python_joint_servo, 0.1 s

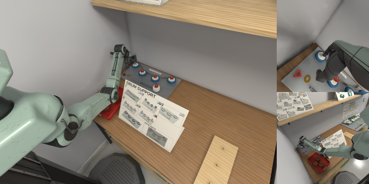R joints -25 51 67 -8 -82 11, 792 329 102, 1 0 -100, 97 22 0, 42, tips 20 16 142, 19 101 149, 8 53 90, -13 49 80. Torso joints 551. Base. Camera 123 -403 855, 45 47 -76, 62 -77 -10
arm.servo_j([-0.444, 0.894, 1.175, -0.135, -1.431, 0.190])
arm.gripper.move(0.042)
arm.move_thumb(0.020, 0.016, 0.142)
arm.move_index(0.019, 0.101, 0.149)
arm.move_middle(0.008, 0.053, 0.090)
arm.move_ring(-0.013, 0.049, 0.080)
torso.move(0.551)
base.move(0.000, 0.000, 0.000)

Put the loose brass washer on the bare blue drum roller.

arm.servo_j([-0.448, 0.858, 1.251, -0.137, -1.477, 0.188])
arm.gripper.move(0.032)
arm.move_thumb(0.022, 0.022, 0.130)
arm.move_index(0.021, 0.092, 0.134)
arm.move_middle(0.008, 0.052, 0.090)
arm.move_ring(-0.013, 0.048, 0.080)
